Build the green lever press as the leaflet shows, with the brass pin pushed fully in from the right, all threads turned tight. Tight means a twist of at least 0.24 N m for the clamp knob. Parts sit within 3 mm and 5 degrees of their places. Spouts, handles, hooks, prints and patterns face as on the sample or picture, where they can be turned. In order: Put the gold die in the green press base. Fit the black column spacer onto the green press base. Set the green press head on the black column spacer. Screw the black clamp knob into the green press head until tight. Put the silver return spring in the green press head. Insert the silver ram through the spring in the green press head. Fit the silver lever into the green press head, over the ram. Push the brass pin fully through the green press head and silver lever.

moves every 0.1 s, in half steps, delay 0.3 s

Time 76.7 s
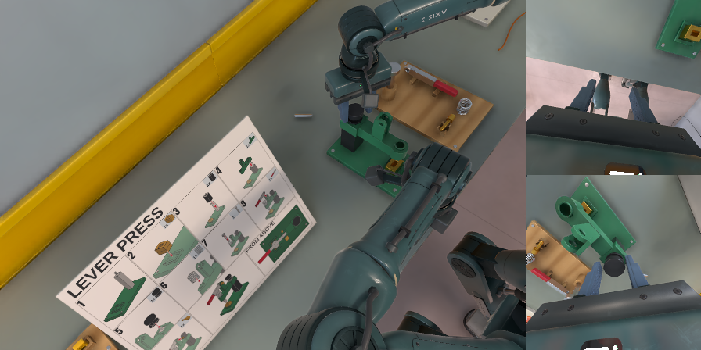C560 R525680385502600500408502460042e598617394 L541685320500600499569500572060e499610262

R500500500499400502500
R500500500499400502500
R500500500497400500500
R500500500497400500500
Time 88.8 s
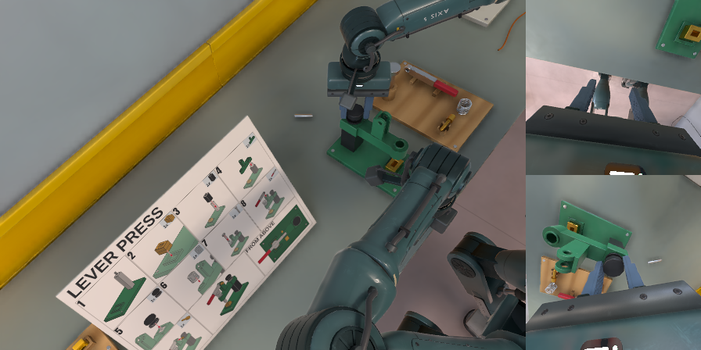C560 R525681385500600500402500522034e598614393 L541686320500600499569500572060e499610262

hold
hold
R504502501500536497500
R504502501500570497500
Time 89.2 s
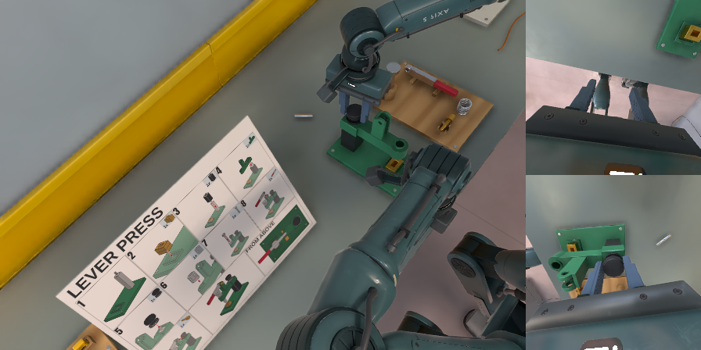C560 R524681385500600501419499558034e598612391 L541686320500600499569500572060e499610262

R506502499501582496500
R506502499501578496500
R506502499500552497500
R503502497498524499500
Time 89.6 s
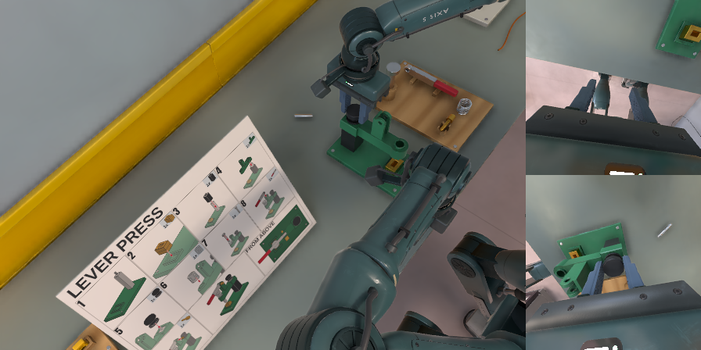C560 R524681385500600501436500577034e598611390 L541685320500600499569500572060e499610262

hold
hold
R501502498498506499510
R501502498498506499508
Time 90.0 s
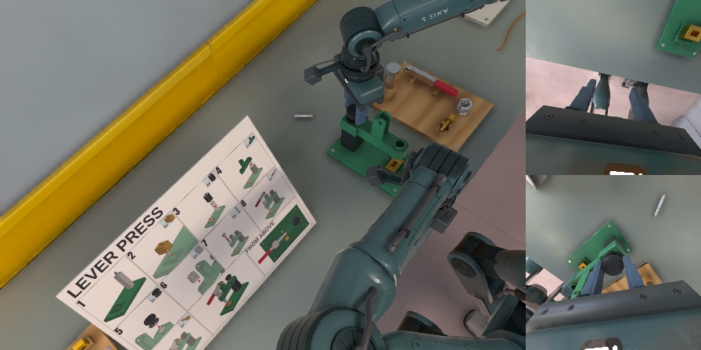C560 R525681385501600501466500594034e597609388 L541685320500600499569500572060e499610262

hold
R500500497500500500500
R500500497500484500500
R500500500499454502500
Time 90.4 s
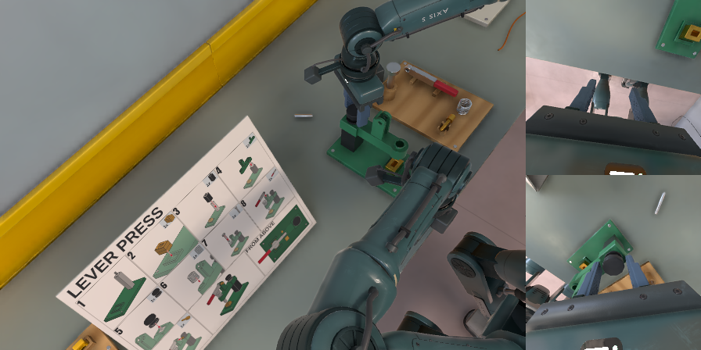C560 R525681385502600500468500595044e597609388 L541685320500600499569500572060e499610262

R499500502499428502500
R500500500497410500500
R500498500497400500500
R500500500499398502500
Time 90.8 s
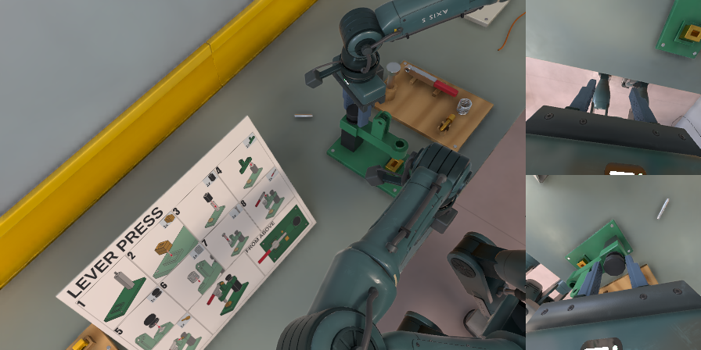C560 R525681385502600500454500589042e597610389 L541685320500600499569500572060e499610262

R500500500499398502500e501510508
R500500500500398500500
R500500500499398502500
R500500500497398500500
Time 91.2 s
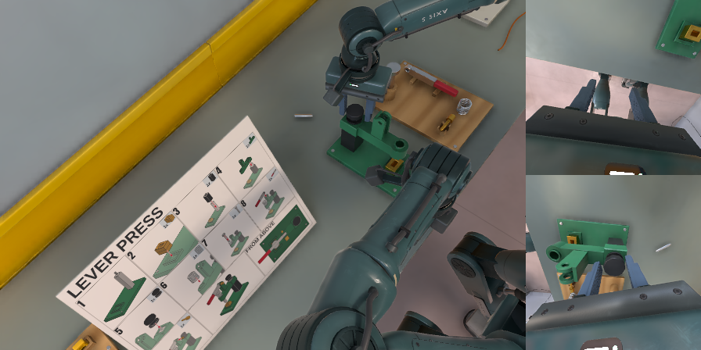C560 R525681385501600500406501535042e598614392 L541685320500600499569500572060e499610262

R500500503497398500500
R499500502497396500500
R500502500499404502500
R500500500499416502500
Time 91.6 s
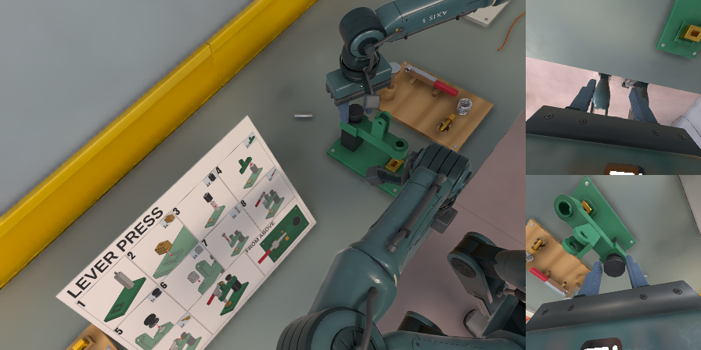C560 R525681385502600500409502459042e598618394 L541685320500600499569500572060e499610262

R500500500500442500500
R500500500500474500500
hold
hold
